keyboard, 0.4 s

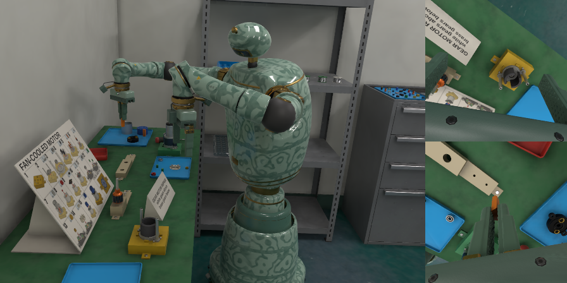R -372 478 1624, 0 100 0, -78 0 62, 7. L -72 401 1083, 0 100 0, 37 0 -93, 110. Base. Camera 672, 2 33 94, 100 -5 0

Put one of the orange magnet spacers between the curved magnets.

R> x3 B 10 52 7.7
